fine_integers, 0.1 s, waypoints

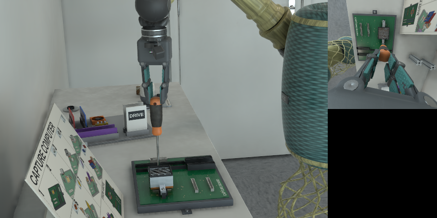R 640 257 249, 0 0 -100, 96 -27 0, 24. Camera 766 1522 626, -11 -94 -31, -99 12 -3
64032,25719,24894,25007,19007,32,2377

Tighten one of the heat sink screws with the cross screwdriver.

63910,25896,24578,26788,16251,-214,5
